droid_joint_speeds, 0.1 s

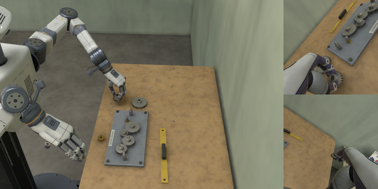R joints 104 69 -62 119 -94 100 -132, 455 -298 358, 0 0 -100, 100 0 0, 96, tips 15 -12 123, 21 106 124, 4 106 125, -13 107 122, -28 104 102. L joints 74 91 -91 135 52 -48 44, 416 319 58, 0 0 -100, -97 23 0, 17, tips 15 -29 125, 24 -61 125, 6 -61 125, -10 -41 57, -22 -42 51. Torso joints 690. Camera 840 -865 1105, -19 74 -64, 97 23 -1

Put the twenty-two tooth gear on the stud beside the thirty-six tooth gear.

[0.00, 0.01, 0.00, 0.01, 0.00, 0.00, 0.00, 0.00, 0.000, 0.000, 0.000, 0.000, 0.000, 0.000, 0.000, 0.000, 0.000, 0.000, 0.000, 0.000, 0.000, 0.000, 0.000, 0.14, -0.78, 0.23, 0.04, -0.24, -1.10, 1.17, 0.98, 0.000, 0.000, 0.000, 0.000, 0.000, 0.000, 0.000, 0.000, 0.000, 0.000, 0.000, 0.000, 0.000, 0.000, 0.000, 0.000]
